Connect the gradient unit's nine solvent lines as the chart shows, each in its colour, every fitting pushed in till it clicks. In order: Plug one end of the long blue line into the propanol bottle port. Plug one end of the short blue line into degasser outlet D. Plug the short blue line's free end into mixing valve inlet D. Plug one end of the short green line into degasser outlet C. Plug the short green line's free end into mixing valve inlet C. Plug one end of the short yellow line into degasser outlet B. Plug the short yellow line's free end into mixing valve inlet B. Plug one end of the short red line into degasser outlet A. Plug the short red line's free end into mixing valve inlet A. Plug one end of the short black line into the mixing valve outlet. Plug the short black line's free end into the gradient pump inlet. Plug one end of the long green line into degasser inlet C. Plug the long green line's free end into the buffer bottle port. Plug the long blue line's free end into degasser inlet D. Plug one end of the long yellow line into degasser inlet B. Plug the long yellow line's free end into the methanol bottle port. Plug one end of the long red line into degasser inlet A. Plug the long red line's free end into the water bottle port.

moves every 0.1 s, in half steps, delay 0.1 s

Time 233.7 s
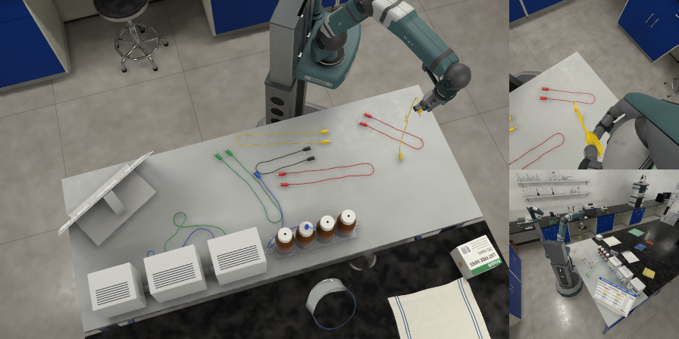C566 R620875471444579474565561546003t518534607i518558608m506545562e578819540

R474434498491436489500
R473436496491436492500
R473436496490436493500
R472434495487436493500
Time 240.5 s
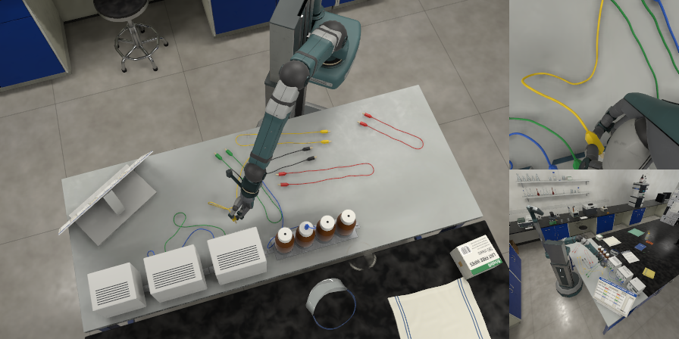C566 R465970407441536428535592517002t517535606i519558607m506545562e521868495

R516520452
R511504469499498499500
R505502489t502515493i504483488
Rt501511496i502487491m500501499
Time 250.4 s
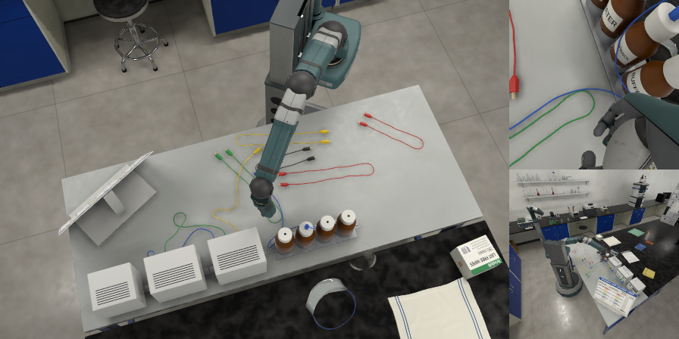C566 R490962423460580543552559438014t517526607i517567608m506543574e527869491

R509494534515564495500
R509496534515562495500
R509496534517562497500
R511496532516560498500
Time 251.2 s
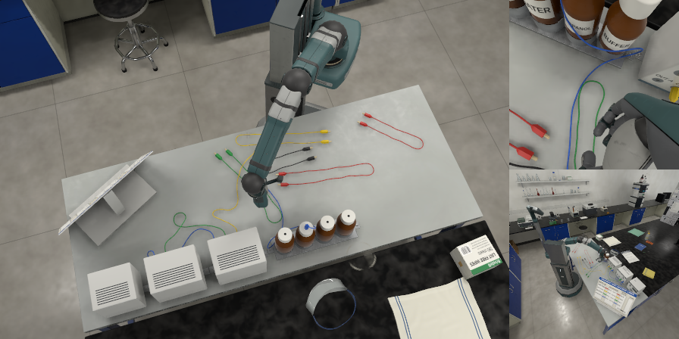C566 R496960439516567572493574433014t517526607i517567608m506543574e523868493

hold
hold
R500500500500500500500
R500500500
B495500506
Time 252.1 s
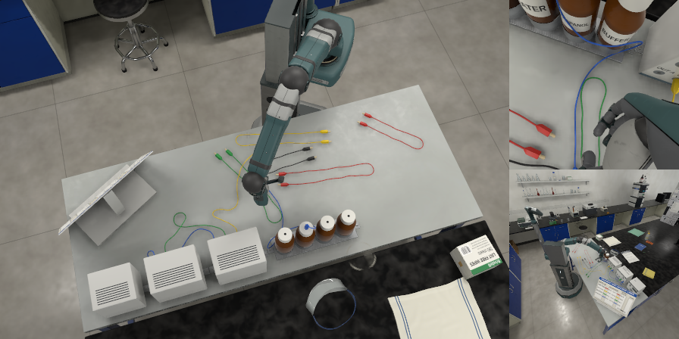C566 R497959439514567573495574433014t517526607i517567608m506543574e519867496

B445497555
R500500500 B439497563
R500500500 B434496566
B431496571
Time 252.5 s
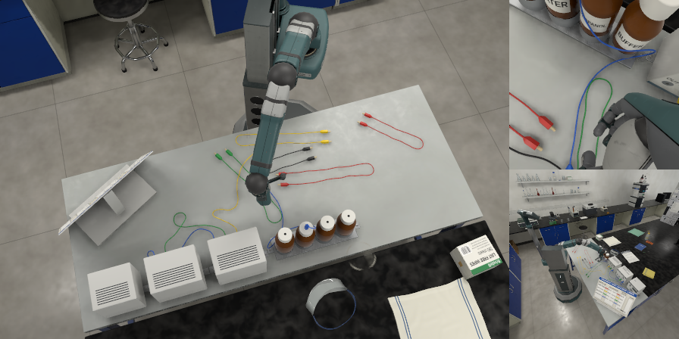C566 R496959440503567574505574433014t517526607i517567608m506543574e512867498

B430495572
B431495570
B433496567
B438496561
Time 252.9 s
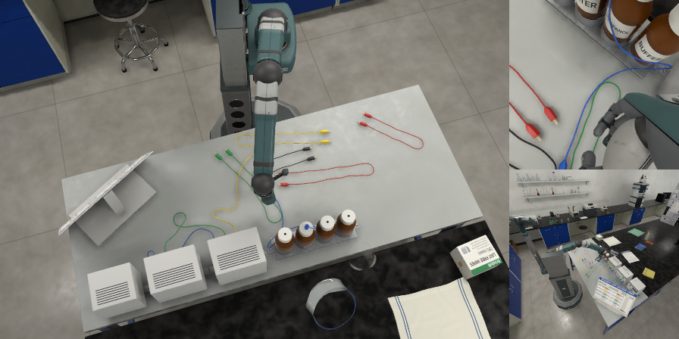C566 R497959441487567573519574436014t517526607i517567608m506543574e500867501

B445497556
B453497548
B462498538
R500500500 B472499528
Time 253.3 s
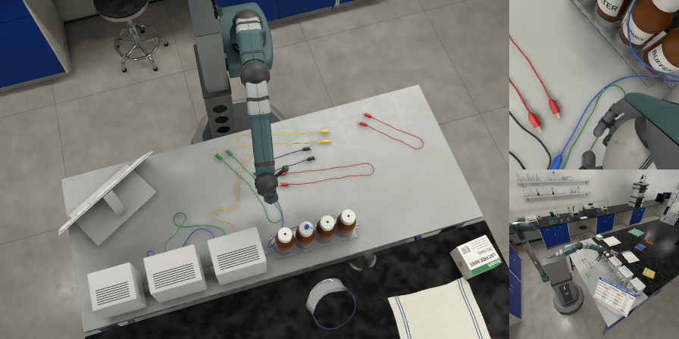C566 R497959441475567570529574440014t517526607i517567608m506543574e488867501

B483499515
R498500500
hold
hold
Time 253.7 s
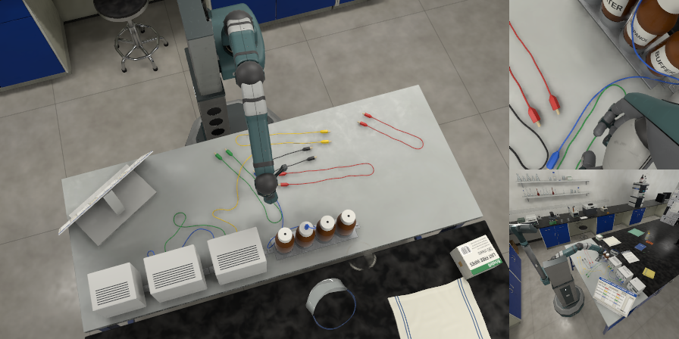C566 R495959441473567570531574441014t517526607i517567608m506543574e485867501

hold
hold
R496500513505520505500 B500500500
R493502528508540511500
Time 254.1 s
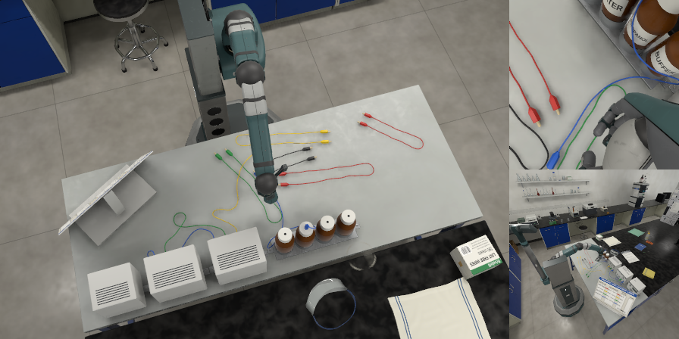C566 R495959441474566570530575441014t517526607i517567608m506543574e485867501

R489502539511554514500
R488502543513558518500
R488502545514562520500
R490504545514562522500
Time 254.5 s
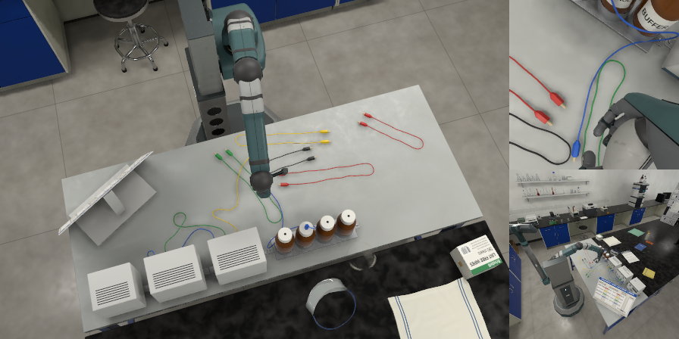C566 R494960451501557582493582443014t517526607i517567608m506543574e483863502

R490504547515562524500
R490504547515560524500
R490504547513560526500
R491506549513558528500
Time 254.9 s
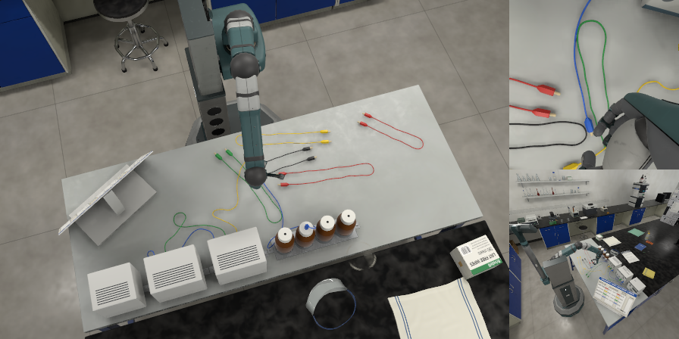C566 R493961461528552581457582463014t517526607i517567608m506543574e481859504

R491506550514558530500
R493506550514558532500
R493508550514556534500
R493510552515554536500
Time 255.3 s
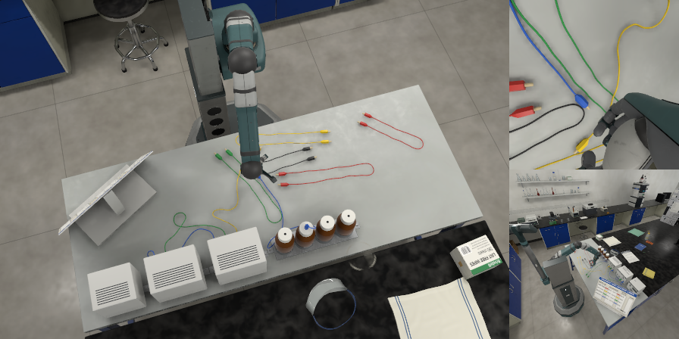C566 R491962471548553570430571494014t517526607i517567608m506543574e479855506

R495510552515552538500
R497510549514552540500
R497516549514550542500
R497518549514548544500
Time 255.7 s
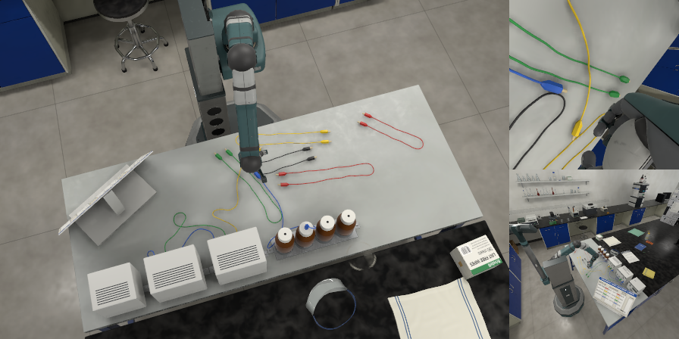C566 R490964479556560557418551526014t517526607i517567608m506543574e479853508

R498524545514546544500
R499528541513544546500
R502532534513540546500
R502532524510534543500
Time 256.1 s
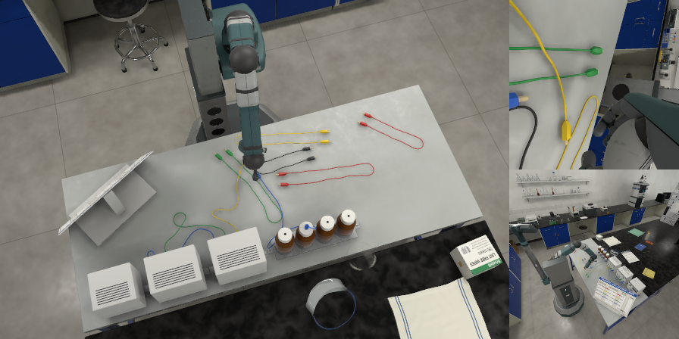C566 R489970488551573545420520557014t517526607i517567608m506543574e481854507

R502538512508524531500
R501540506506516521500
R500528502502508512500
hold
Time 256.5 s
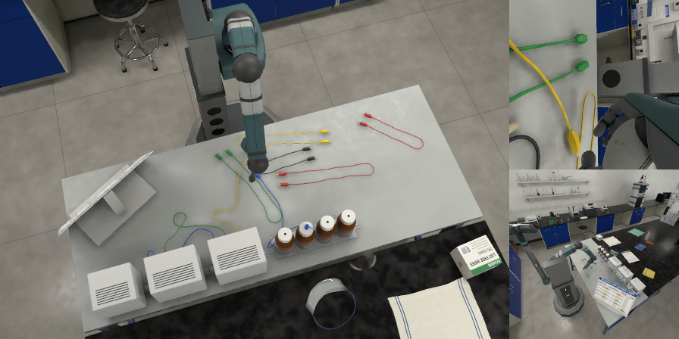C566 R489978491542581542428501570014t517526607i517567608m506543574e483861503

hold
hold
hold
hold
hold
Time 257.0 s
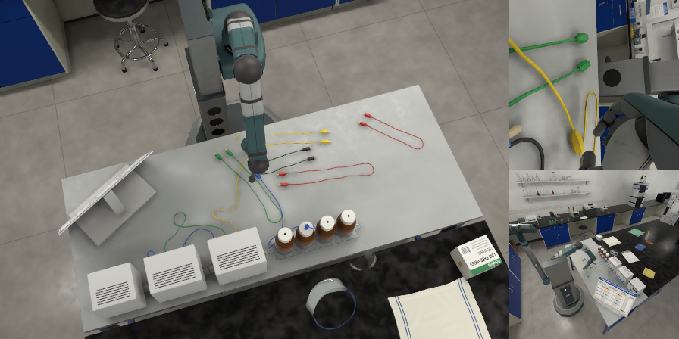C566 R489979490542581541429501570014t517526607i517567608m506543574e483862503

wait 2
R500506500502500500500
R500514498
R500524498
R500530500
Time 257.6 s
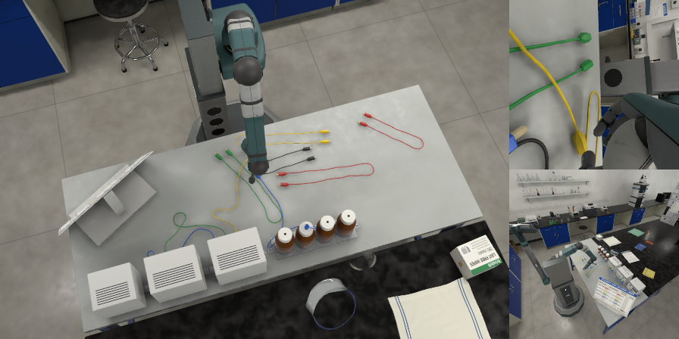C566 R489981490542581542429500570014t517526607i517567608m506543574e484863502

R500528500
R500520500
R500510500
Rt501504500i501495500
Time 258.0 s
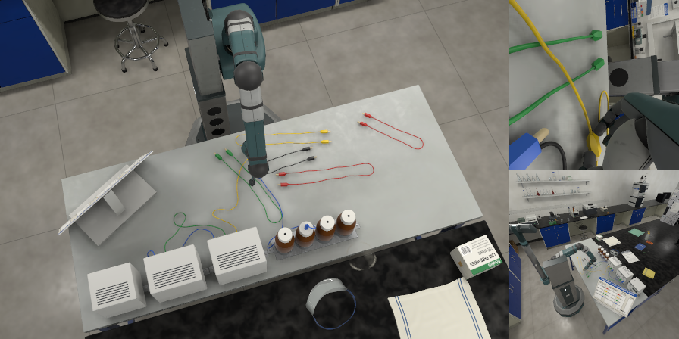C566 R489985490542581542429500570014t517526606i517567607m506543574e484867500

hold
R500506500500500500500
Rt501503500i501496501
Ri500496501
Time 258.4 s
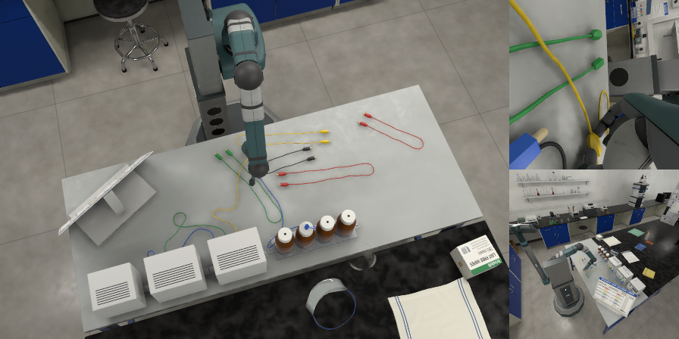C566 R489985490541581542429500570009t517530606i518563607m506543574e484867500

Ri500496501
Rt500502501i500496501
Rt500501501i500501501
Rt501500500i500499500m500500499
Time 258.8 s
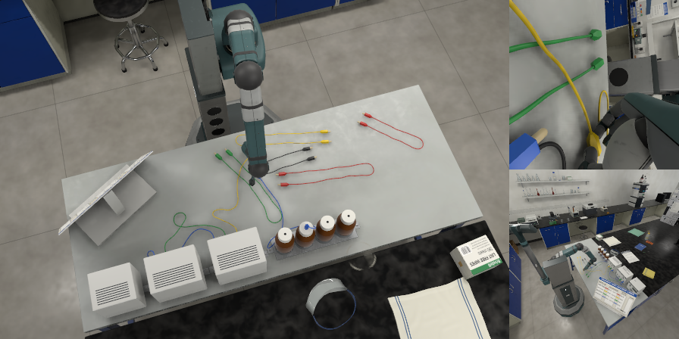C566 R489985490541581542429500570005t517532606i518561607m506543574e484867500

R500508500500500500500t501502498i501497498m500500497
Rt501503498i501495498
R498506498m500500497
Rt501503499m500500497
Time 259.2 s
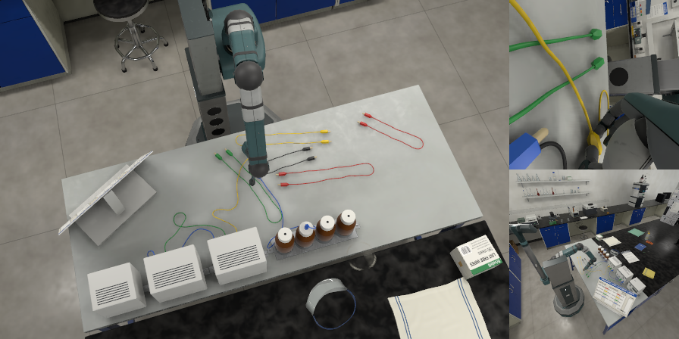C566 R489985490541581542429500570004t517533605i518560606m506543571e484868500

Rm500500497
hold
R500504500t501505498i501493498m500500497
R500494500t502512495i502488495m500500497
R498484500t503518490i504482490m500500497
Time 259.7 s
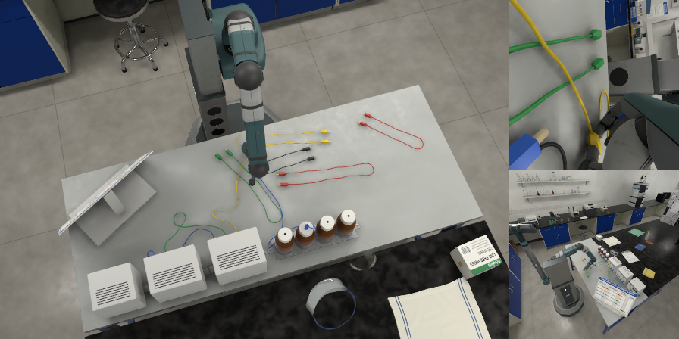C566 R489985490541581542429500570003t517534605i518560606m506543567e484867501

R498468500500498498500t502517491i503484491m500501498
R498458498499496494500t502514493i503487494m500501498
R499458492494486479500t501510495i502491496m500501497
R495460487491474463500t501511494i499490495
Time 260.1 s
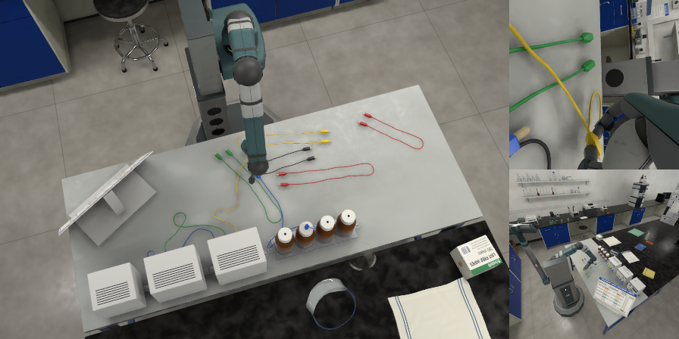C566 R489978490543580542428503569002t518534606i523558607m506544564e483861503

R493464475487464454500t502513493i498489494m500501499
R491468463485460452500t502516491i501487493
R491476453485456452500t501515491i502488493
R492482449483454454500t501511494i501491496m500500499
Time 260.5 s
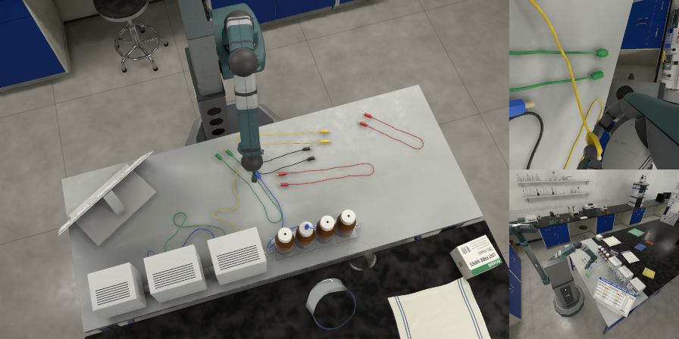C566 R488971484556568548418534546003t518534606i520558607m506545562e479855506

R492490447482452457500t500509495i500493497
R492492447482450459500t501509495m500499500
R492496447483448463500t501510495i501491496m500500501
R492498447481448465500i501492496
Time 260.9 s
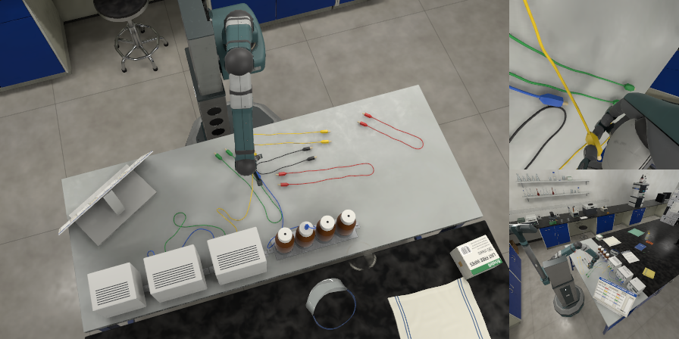C566 R487968475556558559422560516003t518534606i519558607m506545562e477856505

R492498447482446467500i501491496
R494500448482444469500
R494502448480442471500t501513493i502490495
R494502448481442473500t501511494i502491496
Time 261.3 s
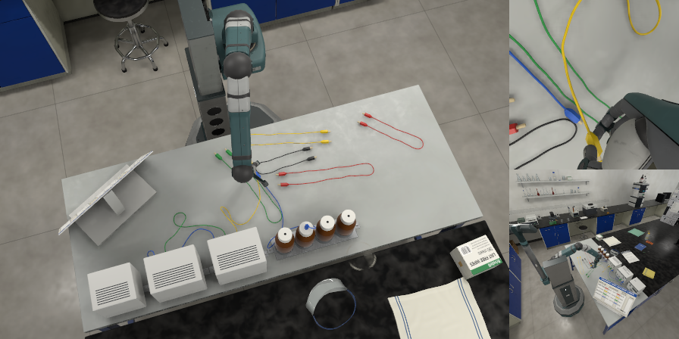C566 R485968463542553574443578475003t518534606i518558607m506545563e475861503

R495502450481440475500t501513493i502489495
R497502452481440477500t501515491i502488493
R497504454482442481500t501517490i502486492
R498504458483444483500t502518489i504484491
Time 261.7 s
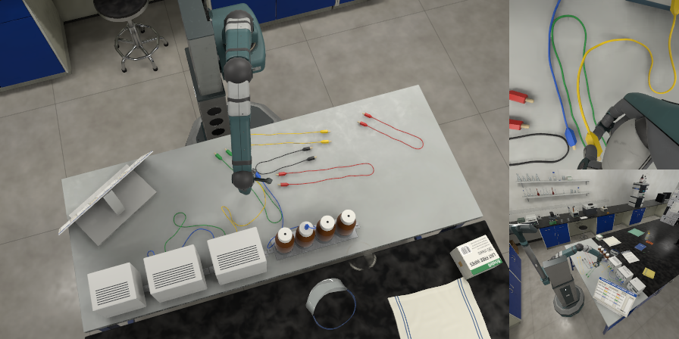C566 R483968453518558579475581447003t518534606i518558607m506545563e476865501

R497504462485450486500t502520487i503483489
R498502470488458490500
R499502482493474493500t502518489i504484491
Rt501514492i502488493m500500499
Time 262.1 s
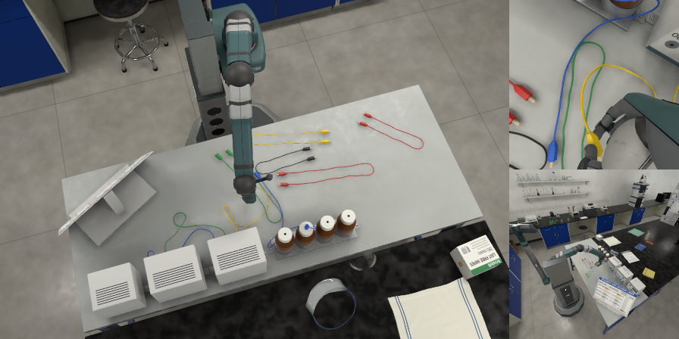C566 R482969445497565576502576435002t519534606i519558607m506545563e477868500

Rt500510494i502491496
Rt500509495i501493497
B499500500
B493500500
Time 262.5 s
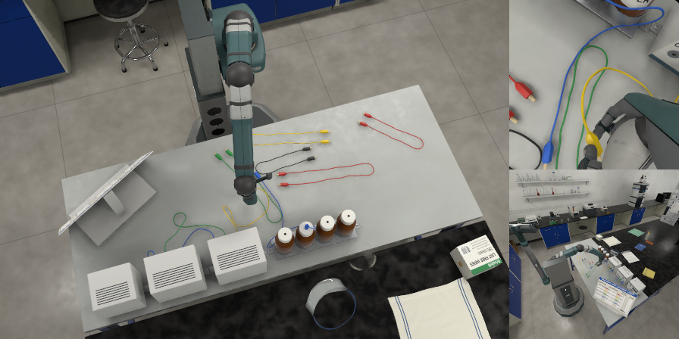C566 R482970445496565576504576435003t519534606i519558607m506545562e477868500

B481500500
B466500499
B454500499
B445500499
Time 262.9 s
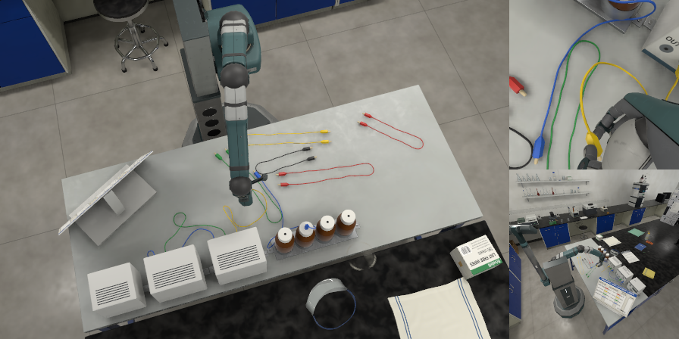C566 R473970442496565576504576435003t518534606i518558607m506545562e464868497

B439500499
B436500499
B437500499
B442500499
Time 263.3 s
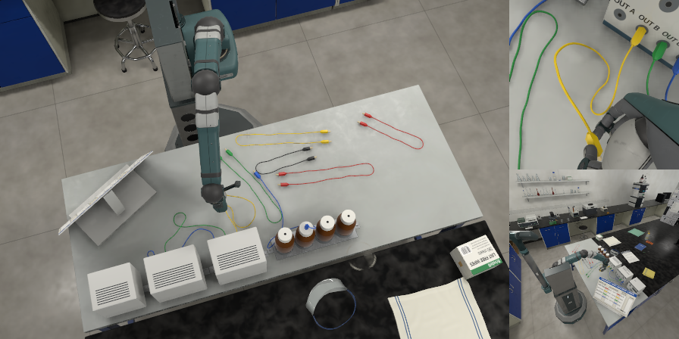C566 R451970437496565576504576435003t518534606i518558607m506545562e446868492

B450500499
B460500499
B473500499
hold
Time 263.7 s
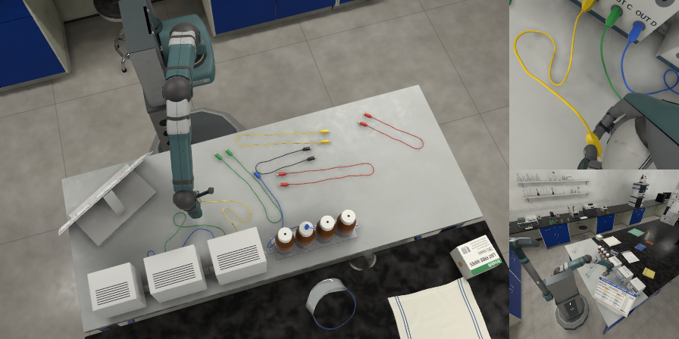C566 R428970431497565576503576435003t518534606i518558607m506545562e422868486

hold
hold
hold
hold
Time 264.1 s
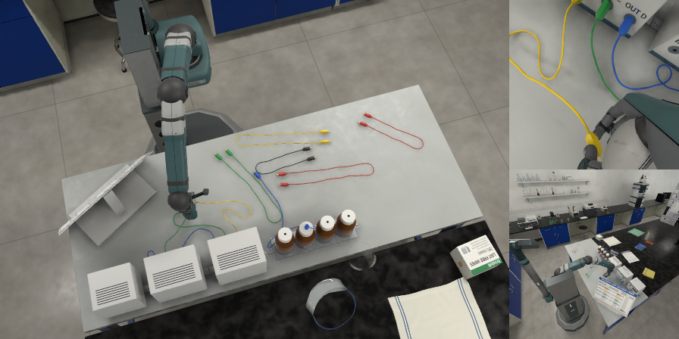C566 R427970431497565576503576435003t518534606i518558607m506545562e422868486

hold
hold
hold
hold
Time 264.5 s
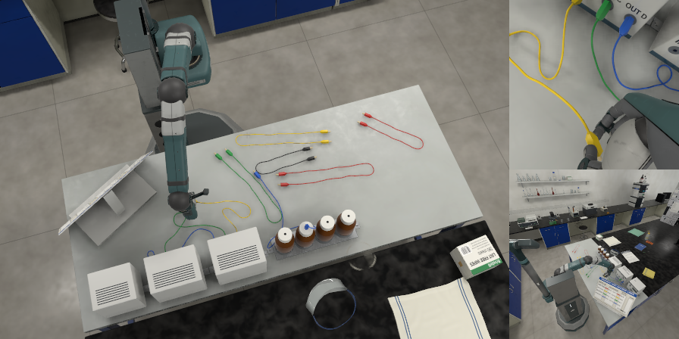C566 R427970431497565576503576435003t518534606i518558607m506545562e422868486

R494500491495482497500
R488502480488464492500
R482504471484450491500
R482504469484444491500t500511494i502490495m500500501
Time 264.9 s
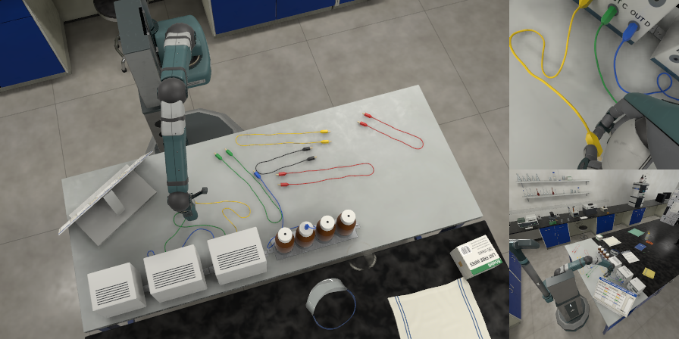C566 R426970429489568572513573433003t518534606i518558607m506545562e422868486

R483504467482442493500t500513492i502488493
R483504467483442495500t501515491i503487492
R482504469483440497500t501517489i503485491
R482504469482440499500t501519488i503483490
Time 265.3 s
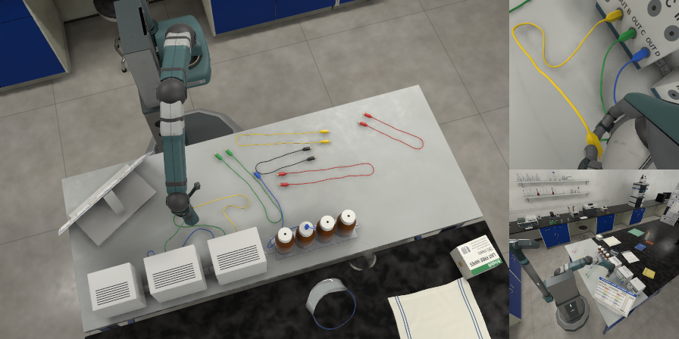C566 R421971421467577554544564437003t518534606i518558607m506545563e421868486

R484504468482440499500t502520487i504482489
R486504468482440503500
R486506468483440505500
R485504466481440506500
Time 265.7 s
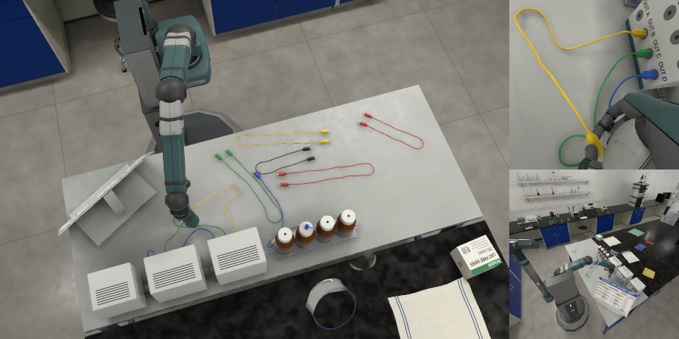C566 R417972413447582521570557457002t518535606i518558607m506545563e421867486

R485504466481442508500
R486506468481442510500
R485506466482442512500t501516490i503485491
R487506466482442514500t500513493i502488494m500500499
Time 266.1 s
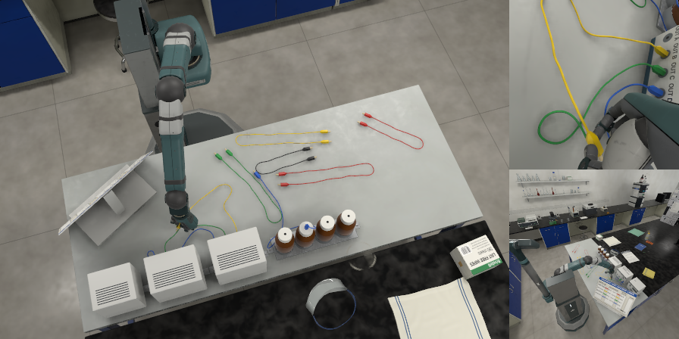C566 R413974404440579487580557482002t518535606i518558607m506545563e420866487

R489506465483442516500t500509495i502492496
R491506465483442518500t500508495i502492496
R495504464483446519500
R498504468483450519500m500500501
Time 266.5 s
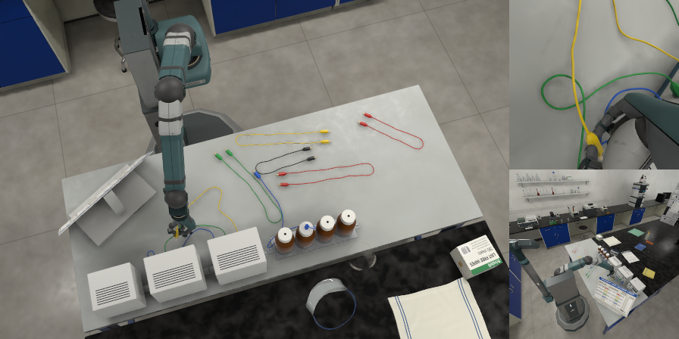C566 R411974395444568453575566507003t518534606i519558607m506545562e420867486

R499504472485456517500
R501504473487462517500
R506502468492476510500
R510500466497488505500
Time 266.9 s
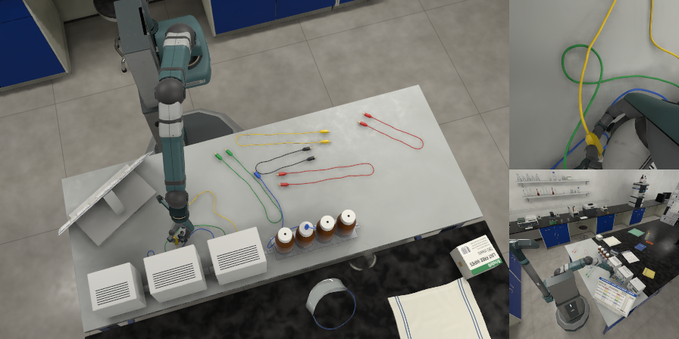C566 R412975388454556431562576521003t518534606i519558607m506545563e420869485

R508500476
hold
hold
hold
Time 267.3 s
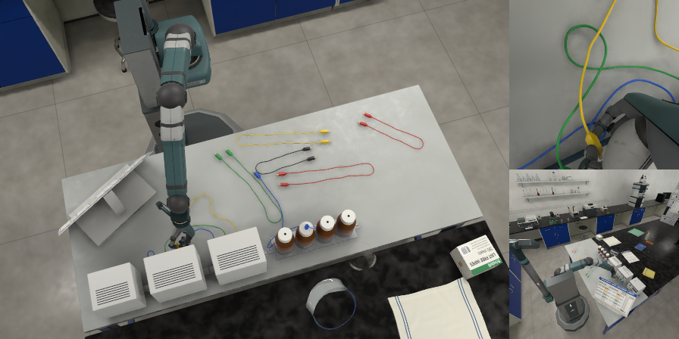C566 R413975384455556430560577522003t518534606i519558607m506545563e421872484

R502498487501508496500
R504498479503514493500
R506500480501512494500
R506500487
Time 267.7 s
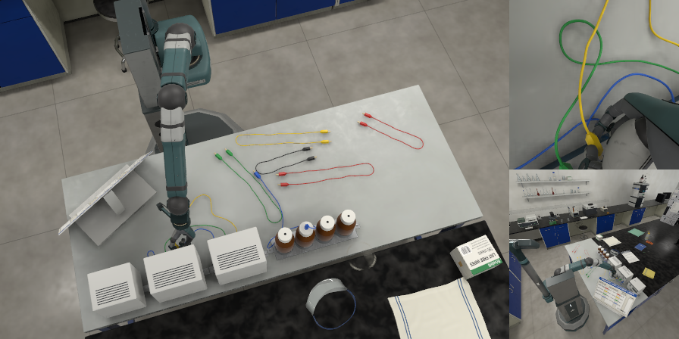C566 R413975382453557433563575520003t518534606i519558607m506545563e421875484

R502500491
R502500491
hold
Rt501510495i501491496
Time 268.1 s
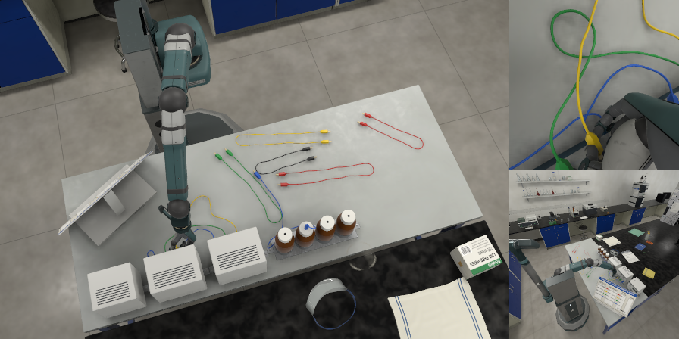C566 R414975380452558434565574518003t518534606i519558607m506545563e421877483

R500498498t501512494i501489495
Rt501514492i501487493
R499498496502500500500t502517490i503485491
R503498493508504498500t502519489i501484490
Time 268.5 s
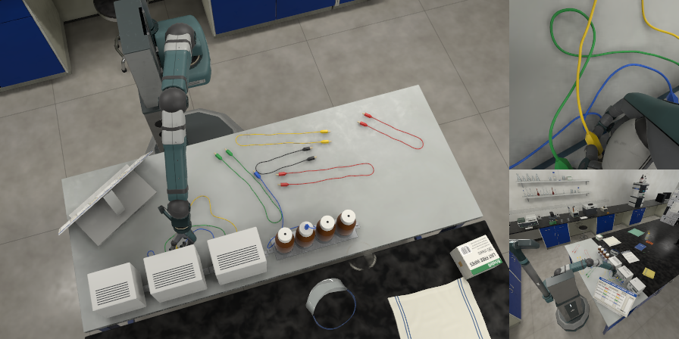C566 R414974379452558433565574518002t518534606i524557607m506545563e421878483

R506500491514508497500t502520488i498484490
R506496487512506498500i503483489
R502494487506500501500
R499494486
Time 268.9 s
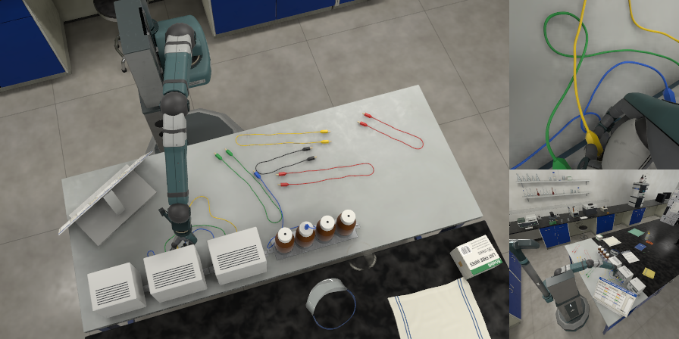C566 R415975379451563440566572521002t519535606i519558607m506545563e421883482

R501494484500498502500
R501494484502498500500
R501494484
R501494482500498500500
